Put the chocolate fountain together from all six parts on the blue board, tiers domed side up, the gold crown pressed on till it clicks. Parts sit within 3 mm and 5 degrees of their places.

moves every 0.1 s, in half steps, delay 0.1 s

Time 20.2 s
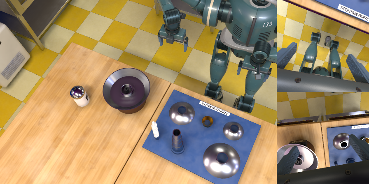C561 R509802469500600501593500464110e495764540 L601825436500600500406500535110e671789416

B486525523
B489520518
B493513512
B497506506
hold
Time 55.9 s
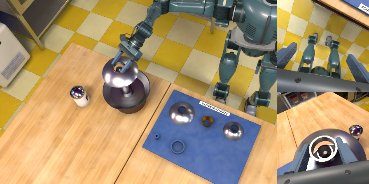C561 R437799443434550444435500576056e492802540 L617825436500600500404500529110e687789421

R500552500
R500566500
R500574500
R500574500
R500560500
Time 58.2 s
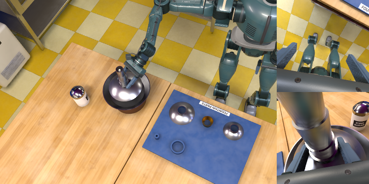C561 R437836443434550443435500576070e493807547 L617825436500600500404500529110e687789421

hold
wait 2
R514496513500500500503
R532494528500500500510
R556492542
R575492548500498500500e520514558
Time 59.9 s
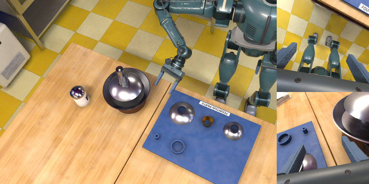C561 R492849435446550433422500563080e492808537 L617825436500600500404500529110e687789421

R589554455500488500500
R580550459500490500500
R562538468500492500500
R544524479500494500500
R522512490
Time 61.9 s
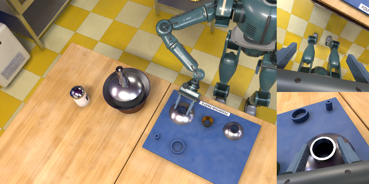C561 R509873416453551428416500555056e494814510 L617825436500600500404500529110e687789421

R500500500500500500460
R500500500500500500490
R500500500500500500490
R500500500500500500490
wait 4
R500482500e500486498
R500462500
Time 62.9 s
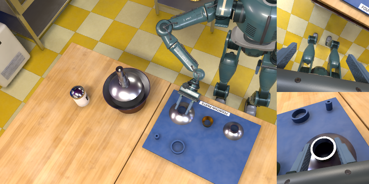C561 R509872416453551428416500554051e494813510 L617825436500600500404500529110e687789421

R494434501
R485414505500502500500
R472402511500504500500
R463400516500504500500
R452404518500506500500
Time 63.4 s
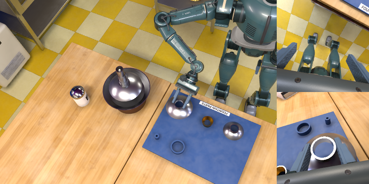C561 R504850418452551429417500556051e492806520 L617825436500600500404500529110e687789421

R446408519500506502500
R442410520500506502500
R442410520500506500500
R444410521498508500500
R444410521498508500500
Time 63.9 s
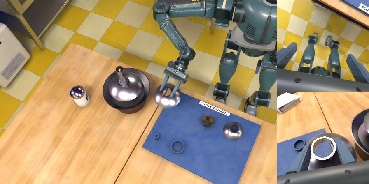C561 R489826423448551431421500561051e491802531 L617825436500600500404500529110e687789421

R441410522500508500500
R441410522500506502500
R441410522500506502500
R441410522500506500500e503480505
R435420523500508500500
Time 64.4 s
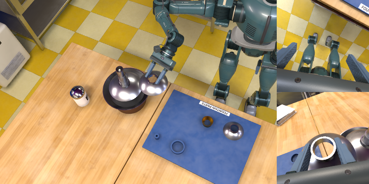C561 R473802430444551435424500565051e492799535 L617825436500600500404500529110e687789421

R424428527500510502500
R411452533500510502500
R402470536500512500500
R398486539498512500500
R402498536500512502500
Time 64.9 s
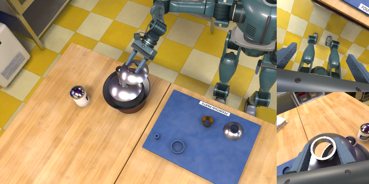C561 R450790438438550440431500572051e492798537 L617825436500600500404500529110e687789421

R419516531500510502500
R444530521
R470538511500504500500
R491536505500502500500
R502522500
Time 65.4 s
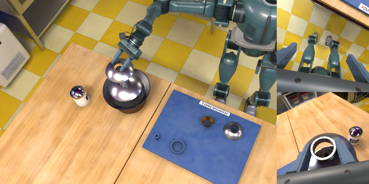C561 R437797443434550444435500576051e492801540 L617825436500600500404500529110e687789421

R502506500
hold
hold
R500510500
R500524500
R500542500
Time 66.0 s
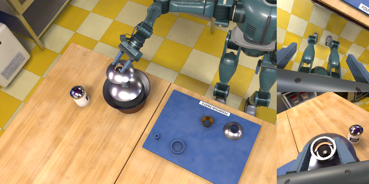C561 R437801443434550444435500576051e492802541 L617825436500600500404500529110e687789421

R500550500
R500546500
R500534500
R500524500
R502522498
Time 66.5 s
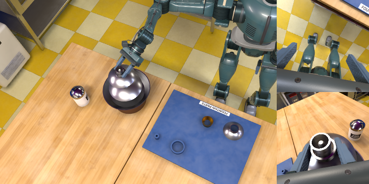C561 R437811443434550444435500576051e493805544 L617825436500600500404500529110e687789421

R500532500
R500544500500500500508
R500550500
R500546500
R500530500
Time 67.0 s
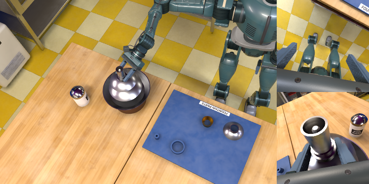C561 R437822443434550444435500576052e493806546 L617825436500600500404500529110e687789421

hold
hold
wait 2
R500502500500500500512
hold
hold
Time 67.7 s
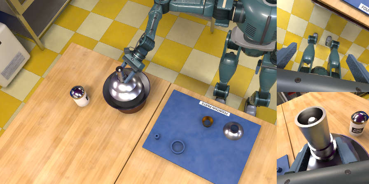C561 R437824443434550444435500576064e493806546 L617825436500600500404500529110e687789421

hold
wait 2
R514498513500500500503
R532494526500500500510
R556492542
R577494546500496500500
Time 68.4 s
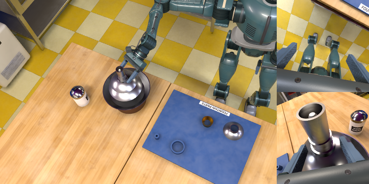C561 R441823447434550443435500576074e495808552 L617825436500600500404500529110e687789421

R593506525500490500500e515520543 Le500498500
R605520494500484500500e508516522
R607528468500478500500
R603536455502476498503
R602536449500476498500
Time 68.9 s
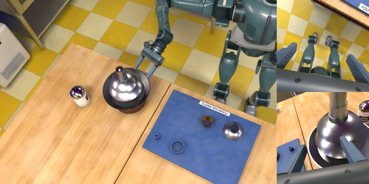C561 R467827447442549435425500567074e496810557 L617825436500600500404500529110e687789421

R600534449500476500500
R600534451500478500500
R602536449500476500500
R602534451500476500500
R600534451500476498500
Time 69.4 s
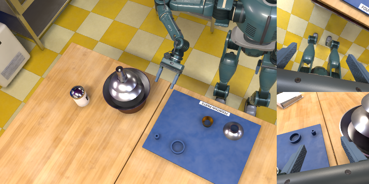C561 R494836434457550424413500549077e493807544 L617825436500600500404500529110e687789421

R602534451500476498500e492484430
R602534451500476500500e496482420
R600534453500478500500
R600534453500478500497
R602534451500476500497
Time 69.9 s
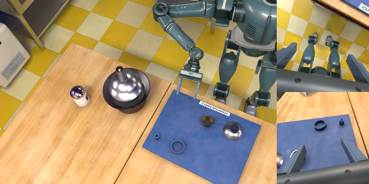C561 R522845420474550417405500530077e492804523 L617825436500600500404500529110e687789421

R602534451500476500500
R602534453500476500500e522502408
R602534453500476500500
R604534453500476500500
R602534453500476500500
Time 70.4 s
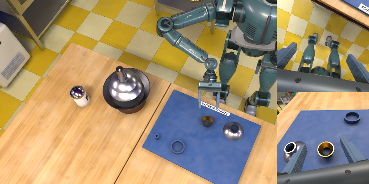C561 R549855407493550414400500508074e498806498 L617825436500600500404500529110e687789421

R599532455500476500500
R590530459500478498500
R573524468500484498500
R549516478500490500500
R524508490498494500500
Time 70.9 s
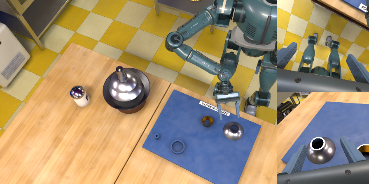C561 R572862396508550414400500490074e508811482 L617825436500600500404500529110e687789421

hold
hold
R500498500
hold
hold
R502512490500500500497
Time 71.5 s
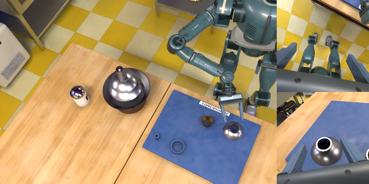C561 R574863396510550414401500488074e508811482 L617825436500600500404500529110e687789421

R504526478502500500489
R508540469
R508544465500500500493
R505540470
R504528478
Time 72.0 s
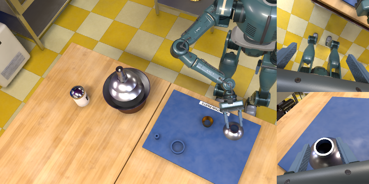C561 R575872388510550414401500488056e513817477 L617825436500600500404500529110e687789421

R502516488
hold
hold
R500498502500500500460
R498498500500500500460
R498500500500500500460
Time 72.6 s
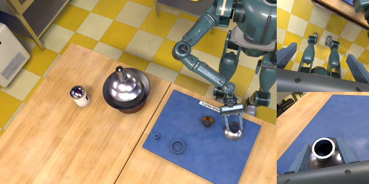C561 R576874387510550414401500488051e514818476 L617825436500600500404500529110e687789421

R500500500500500500460
R500500500502500500490
R500500500500500500490
R500500500500500500490
hold
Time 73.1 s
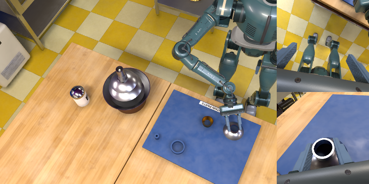C561 R575874387510550414401500488045e514818476 L617825436500600500404500529110e687789421

hold
hold
hold
R500482500
R498462502e496468499
R489434504500502502500
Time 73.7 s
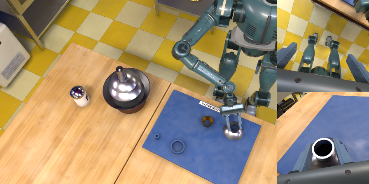C561 R575870387510550414401500488045e514815476 L617825436500600500404500529110e687789421

R476418510500506502500
R452418518500510500500
R430426526500514500500
R415434532500516500500
R411442535500518500500
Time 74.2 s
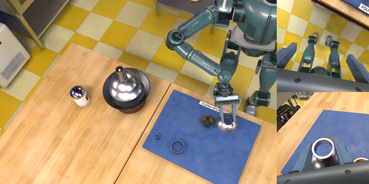C561 R561850392501550414400500498045e505802486 L617825436500600500404500529110e687789421

R409446535500518500500
R407446534500518500500
R409446535500518500500
R409446535500520500500
R409446535500520500500
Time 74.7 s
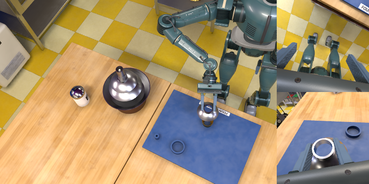C561 R536836402487550415401500515045e496796506 L617825436500600500404500529110e687789421

R409446535500520500500e484484570
R408444537500518500500
R408444537500518502500
R406446536500520502500
R407446534500520500500
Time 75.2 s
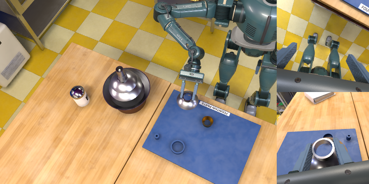C561 R512821412472550418405500532045e493795524 L617825436500600500404500529110e687789421

R407444534498520500500
R408444537498518500500
R408446537500518500500
R408444537500520500500
R408446537500520502500
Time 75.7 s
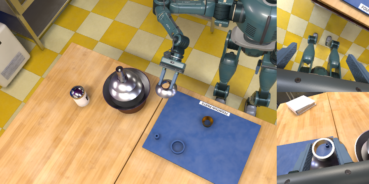C561 R487806422459550424412500548045e492797535 L617825437500600500404500529110e687789421

R408446537500518502500
R408448537500518500500
R406450538500520500500e502492511
R404462540500522500500e502492511
R399470541500522502500
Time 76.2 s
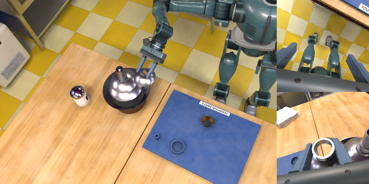C561 R462793432446550432422500563045e493797538 L617825436500600500404500529110e687789421

R397486543500522502500
R399496541500520500500
R415510536498518500500
R436522527500514502500
R465532514500508502500
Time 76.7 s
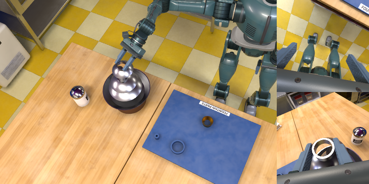C561 R438793443435549442434500575045e492798540 L617825436500600500404500529110e687789421

R487536506
R498524502
hold
hold
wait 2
R500502498
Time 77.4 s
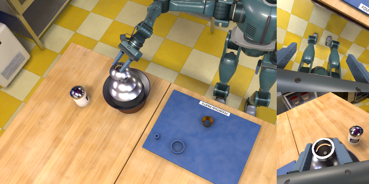C561 R436798443434549443435500576045e492800541 L617825436500600500404500529110e687789421

R500506498
R500510498
R500512500
R500520500
R500528500
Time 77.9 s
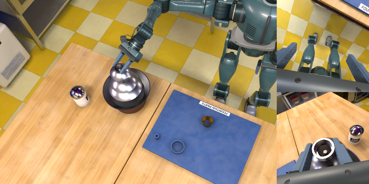C561 R437801443434549443435500576045e493801542 L617825437500600500404500529110e687789421

R500540500
R500546500500500500508
R500542500
R500534500
R500518498
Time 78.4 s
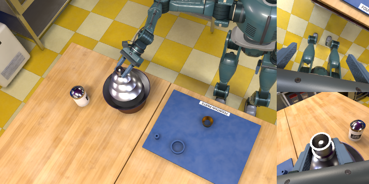C561 R436812443434549443435500576045e493804544 L617825436500600500404500529110e687789421

hold
hold
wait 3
R500506500500500498513
hold
hold
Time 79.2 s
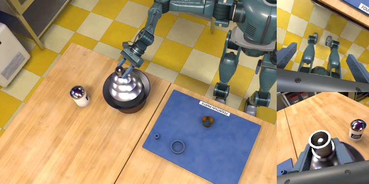C561 R437812443434549443435500576051e493804545 L617825437500600500404500529110e687789421

hold
R500498500
hold
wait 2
R512498510500500500503
R528496525500500500509
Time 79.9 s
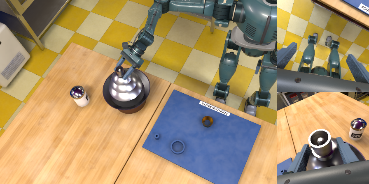C561 R437813443434549443435500576060e493805545 L617825436500600500404500529110e687789421

R550494541
R571496545502498498504
R586510529502496498500
R593526504500492500500
R593542478500490500500
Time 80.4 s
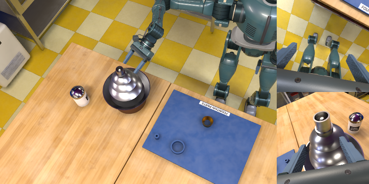C561 R454813452435549442433500574071e496810555 L617825437500600500404500529110e687789421

R590550461502488498503
R587552454500486498500
R585552454500486500500
R587552454500486500500
R587552454500486500503
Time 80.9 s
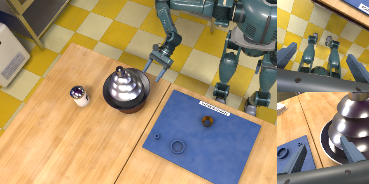C561 R478826441442550435425500566074e494807549 L617825437500600500404500529110e687789421

R585550456500486500500e491476448 Le502500500
R585550456500486500500
R587546456500488500500
R589554457500488498503
R587552454500486498500
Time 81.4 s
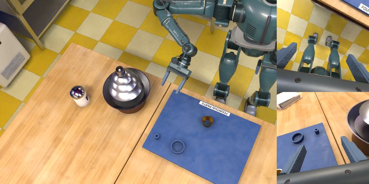C561 R501840429451550429418500557080e492801531 L617825437500600500404500529110e687789421

R585550456500486500500
R585550456500486500500
R587552454500486500504e519496402
R585550456500488500500
R587548456500488500500
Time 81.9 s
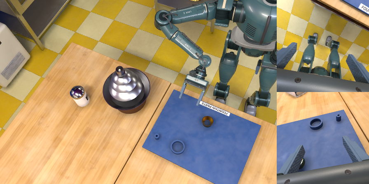C561 R524853417460550423411500546084e496800505 L617825436500600500404500529110e687788421

R582548460500488500500
R576544461500488500500
R558534470500490498500
R540524481500492498500
R520512491500496500500
